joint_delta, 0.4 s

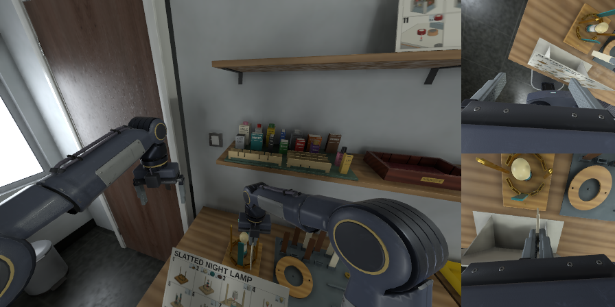R joints -37 29 -22 95 -10 64 30, 457 -109 1045, 0 0 -100, -16 -99 0, 4. L joints -20 19 1 63 -20 104 17, 457 186 1260, 0 0 -100, 0 -100 0, 110. Torso joints 544. Base. Camera 65 -4 1592, 91 -5 -41, -5 -100 0

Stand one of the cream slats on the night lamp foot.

R494558544434506521373496 L500500500502500498500500 T501 B500500500
